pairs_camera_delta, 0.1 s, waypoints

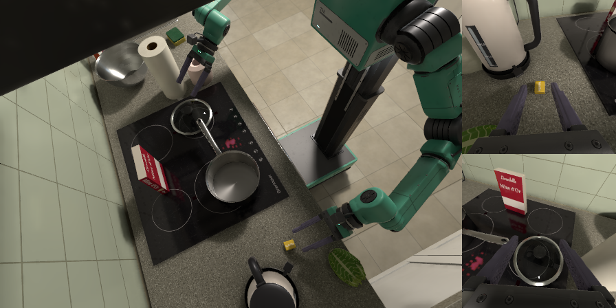R -161 -246 827, -52 76 38, -66 -64 39, 80. L 211 255 681, -66 57 49, -39 -82 43, 46. Camera 1733, -14 -40 -90

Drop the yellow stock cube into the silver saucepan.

R: position x=+0 y=+0 z=+1 rotation rx=-0.3 ry=+0.0 rz=+0.1 | L: position x=+0 y=+0 z=+0
